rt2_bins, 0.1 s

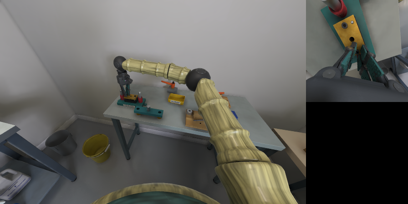R 831 131 942, 0 0 -100, -51 86 0, 14. Camera 136 -9 1385, 78 -8 -62, -10 -99 0

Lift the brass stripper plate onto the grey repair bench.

0 128 128 129 128 128 93 223
